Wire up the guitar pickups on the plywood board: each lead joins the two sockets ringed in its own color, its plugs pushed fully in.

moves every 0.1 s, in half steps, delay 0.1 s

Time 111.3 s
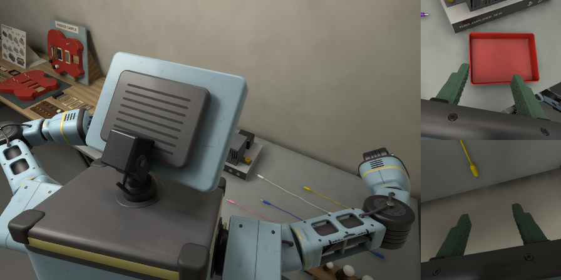C544 R677688351560571462553500585060e604631307 L441673407552582523540500409060e338624370

B496486500
B497489500
R499498501 B498492500
B498494500
hold
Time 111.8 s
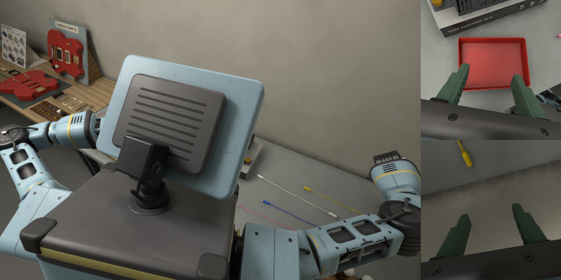C544 R684688347560571462553500585060e611631304 L448673403552582523540500409060e345624367

hold
hold
hold
hold
hold
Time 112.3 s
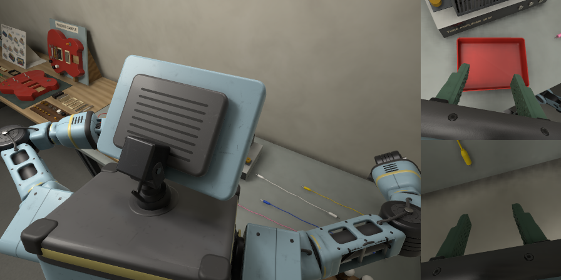C544 R684688347560571462553500585060e612631304 L448673403552582523540500409060e345624367

R498526507
R494556514
R494578514
R497582508
R500572503
